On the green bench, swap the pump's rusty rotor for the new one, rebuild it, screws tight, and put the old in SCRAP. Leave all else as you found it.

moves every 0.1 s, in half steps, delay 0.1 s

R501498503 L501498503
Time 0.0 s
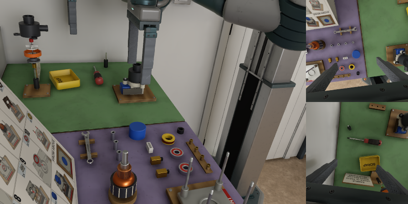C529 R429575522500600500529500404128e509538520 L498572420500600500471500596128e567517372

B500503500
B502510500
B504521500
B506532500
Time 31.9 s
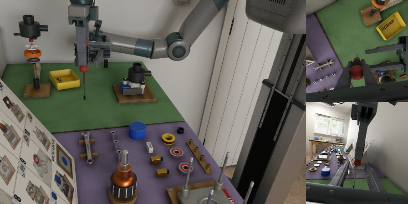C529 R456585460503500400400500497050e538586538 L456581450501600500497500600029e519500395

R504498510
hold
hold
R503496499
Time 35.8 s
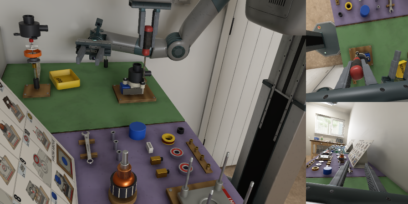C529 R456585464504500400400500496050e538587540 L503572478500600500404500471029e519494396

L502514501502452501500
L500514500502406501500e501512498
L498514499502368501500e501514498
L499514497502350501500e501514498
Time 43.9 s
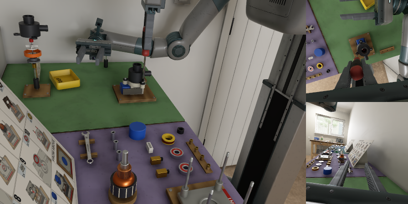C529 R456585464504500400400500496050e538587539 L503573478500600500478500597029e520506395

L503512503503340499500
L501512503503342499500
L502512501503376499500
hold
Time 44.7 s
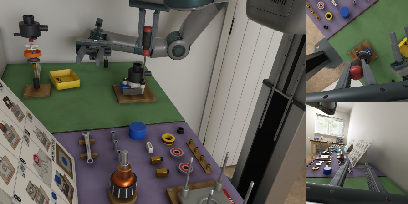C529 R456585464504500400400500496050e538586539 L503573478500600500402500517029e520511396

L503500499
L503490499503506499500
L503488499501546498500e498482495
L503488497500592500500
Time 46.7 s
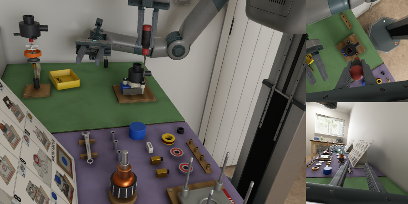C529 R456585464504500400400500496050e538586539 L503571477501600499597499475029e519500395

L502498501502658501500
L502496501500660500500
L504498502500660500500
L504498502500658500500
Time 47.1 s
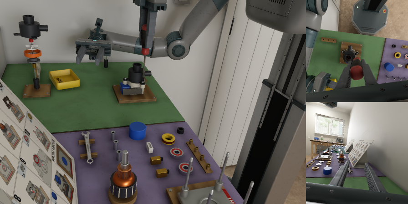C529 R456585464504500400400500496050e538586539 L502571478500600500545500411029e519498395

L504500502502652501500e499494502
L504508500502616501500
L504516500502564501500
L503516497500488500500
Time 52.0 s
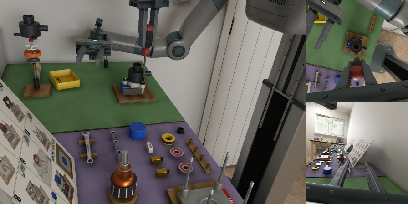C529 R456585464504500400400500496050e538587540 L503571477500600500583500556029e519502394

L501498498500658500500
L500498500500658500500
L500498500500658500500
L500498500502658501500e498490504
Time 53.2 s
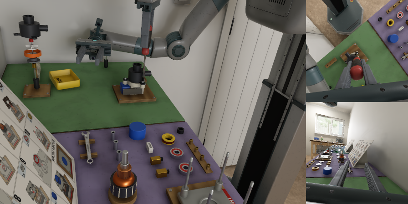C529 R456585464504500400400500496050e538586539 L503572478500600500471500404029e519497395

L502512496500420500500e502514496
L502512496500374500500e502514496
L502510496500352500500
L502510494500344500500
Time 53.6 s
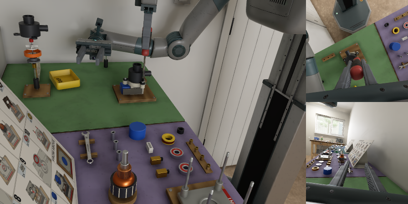C529 R456585464504500400400500496050e538586539 L502572478500600500507500400029e519498395

L504510495500340500500
L504510495500338500500
L506510496500338500500e502518494
L506510496500340500500
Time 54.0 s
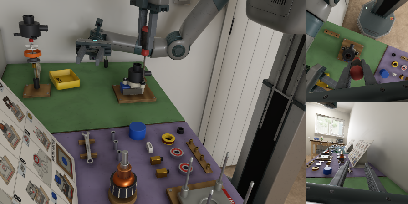C529 R456585464504500400400500496050e538586539 L502572478500600500579500439029e519500395

L506510496500340500500
L506510496501340498500
L505510498501338498500
L507510499501338498500
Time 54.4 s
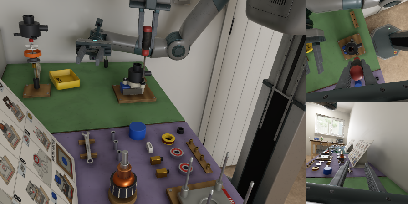C529 R456585464504500400400500496050e538587540 L503572477500600500598500519029e519502394

L507510499500338500500
L506510500500340500500e504526502
L506510500500340500500e504526502
L506510500503340499500e504526502
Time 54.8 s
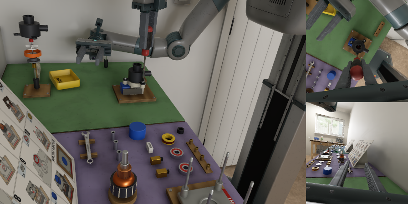C529 R456585464504500400400500496050e538587540 L503572477500600500550500587029e520505395

L504510502502338501500e504528502
L504510502503338499500e504530500
L504510502503338499500
L504510502502340501500
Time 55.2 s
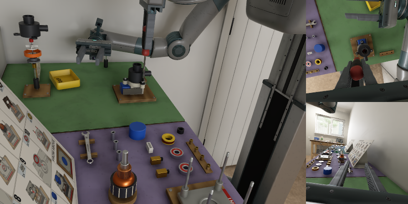C529 R456585464504500400400500496050e538586539 L503572478500600500467500594029e520508395

L504510502502340501500
L502510501502342501500
L502510501503378499500
L502510501503424499500
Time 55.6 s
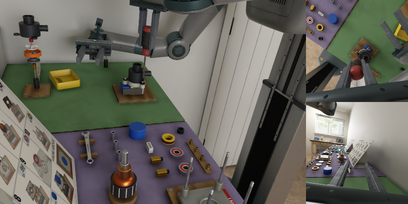C529 R456585464504500400400500496050e538586539 L503572478499600500408500539029e520512396

hold
L503510499
hold
hold
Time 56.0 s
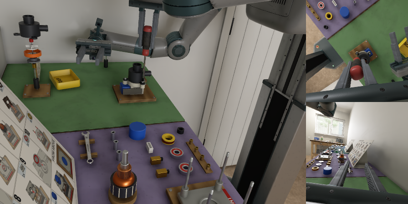C529 R456585464504500400400500496050e538586539 L503572478500600500401500517029e521514396

L503498499500498500500
L503490499500506500500e496480498
L503486499500546500500e492448494
L503486497500592500500e491440490
L505490498502630501500e494448489
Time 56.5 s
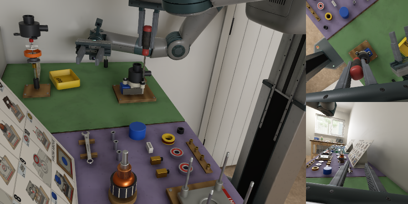C529 R455585464504500400400500496050e538586539 L503572478500600500402500522029e520512396

L506496496500648500500
L506496496500654500500
L504498495500658500500
L503498497500658500500
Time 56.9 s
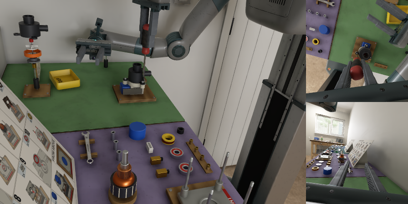C529 R456585464504500400400500496050e538587540 L503571478500600500442500581029e519505395

L503498497500658500500
L502498496500658500500
L502498496500658500500e499482497
L502498496500658500500
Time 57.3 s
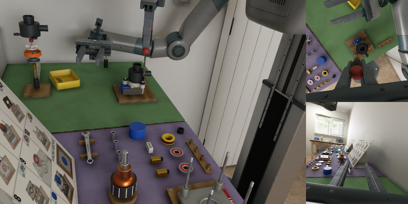C529 R456585464504500400400500496050e538587540 L504571478500600500523500597029e519503394

L502498496500658500500
L502498496500658500500
L499498497499658502500
L499498497499658502500
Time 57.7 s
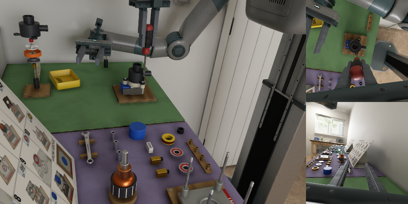C529 R456585464504500400400500496050e538586540 L503571477501600500588499547029e519501394

L500498500499658502500
L500496500500658500500e498488504
L502496501500660500500
L502496501500660500500
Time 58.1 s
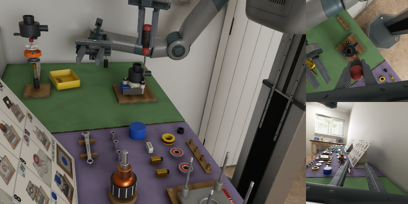C529 R456585464504500400400500496050e538586539 L503571477500600499594500465029e519499395

L502498501500658500500
L502498501500658500500e499492502
L502498501500658500500
L504500502500654500500
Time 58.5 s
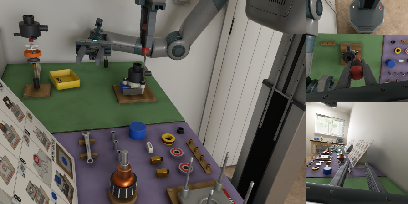C529 R456585464504500400400500496050e538586539 L503571478500600499535500406029e519498395

L504508502500616500500
L504518500500564500500
L503518499502488501500e501510498
L502512496500422500500
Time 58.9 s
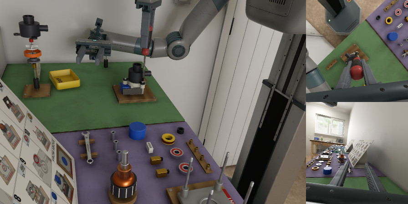C529 R456585464504500400400500496050e538586539 L503572478500600500468499405029e519498395

L502510494500376500500
L502510494500352500500
L502510494500344500500
L502510494500342500500
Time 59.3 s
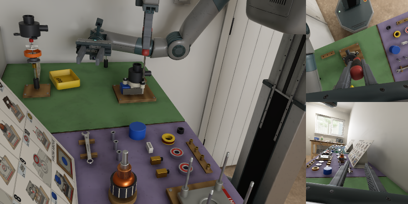C529 R456585464504500400400500496050e538586539 L503572478500600500516500401029e519498395

L504510495500342500500e502516494
L504510495500340500500
L506510496500340500500
L506510496500340500500
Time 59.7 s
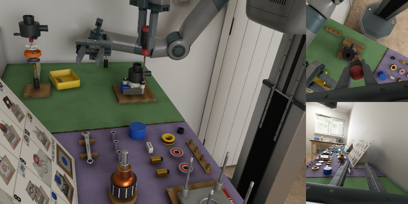C529 R456585464504500400400500496050e538586539 L503572478500600500584500446029e519500395

L508508497501342498500
L507508499501342498500
L507508499501342498500e503522499
L506508500501340498500e502518501
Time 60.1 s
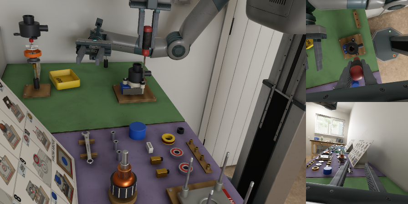C529 R456585464504500400400500496050e538586539 L503572477500600500596500527029e519503394

L506508500501340498500e503520499
L506508500501340498500
L506508500500342500500
L506508502500342500500
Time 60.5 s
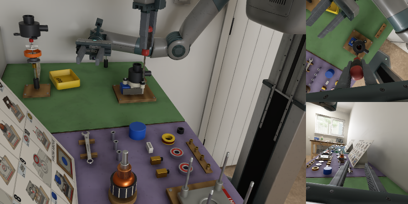C529 R456585464504500400400500496050e538586539 L503572477500600500544500590029e519505395

L504508502502342501500
L504508502502340501500
L502508501503340499500e505530498
L502508501502340501500
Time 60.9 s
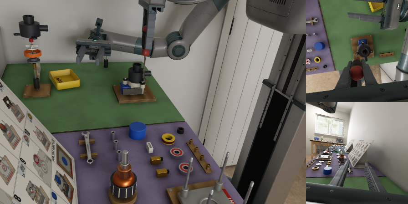C529 R456585464504500400400500496050e538586539 L503572478500600499462500593029e520509395

L502508501502344501500
L502508501502380501500
L502508501502424501500
hold
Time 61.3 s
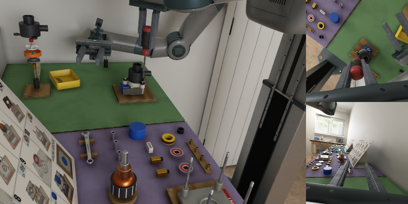C529 R456585464504500400400500496050e538586539 L503572478500600500407500537029e520512396

hold
hold
hold
L503498499
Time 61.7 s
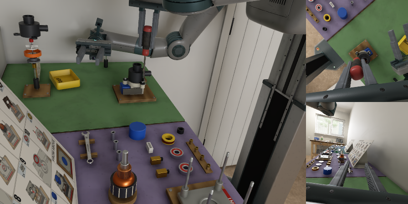C529 R456585464504500400400500496050e538586539 L503572478500600500403500522029e520513396

L503488499500506500500
L502482496500546500500
L500478494500592500500
L501482492502630501500
L499488491500646500500e498472490
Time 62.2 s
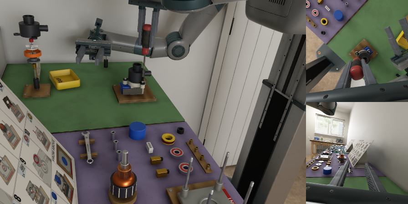C529 R455585464504500400400500496050e538587540 L503571478500600500408500540029e520511396

L496492488500650500500e498472490
L492492488500650500500e498472488
L488494486500650500500e499478493
L485494485500650500500e499480491
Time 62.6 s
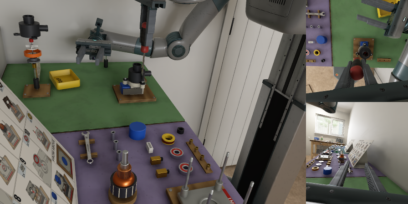C529 R456585464504500400400500496050e538587540 L502569477500600500464500593029e520507394

L482494486500650500500e499478491
L479496487500648500500
L476496490500646500500
L473496493500644500500
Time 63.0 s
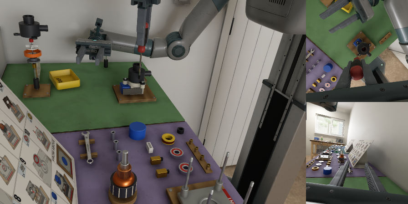C529 R456585464504500400400500496050e538587540 L499569475500600500542500591029e520504392

L473496497499644502500
L473496502499644502500
L472498505499646502500
L472498510500648500500e495488522
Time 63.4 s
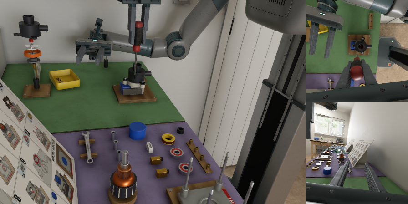C529 R456585464504500400400500496050e538587540 L495569474500600500594500535029e519502393

L473498513500650500500e495488522
L476498516502650501500e494486524
L480500517501650503500
L483500521501650503500
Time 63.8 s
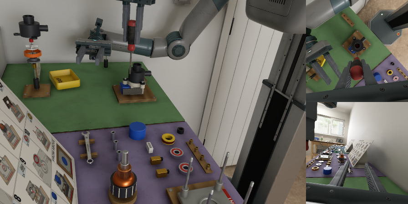C529 R456585464504500400400500496050e538586540 L490569476501600499591499458029e519500397

L487500521499652502500
L491500522500654500500
L494500519500656500500
L497500518500656500500e497498523
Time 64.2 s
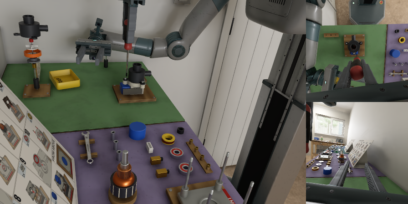C529 R456585464504500400400500496050e538586540 L487569480500600499531500405029e518499401

L500500515500658500500e498492516
L501500513500658500500e498492514
L502500510500656500500e498496514
Re494496500 L504498506500620500500e499498508
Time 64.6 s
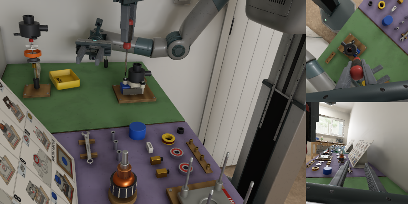C529 R456585464504500400400500496050e538587539 L486570483500600500450499414029e518498404

L503498503500574500500
hold
hold
hold
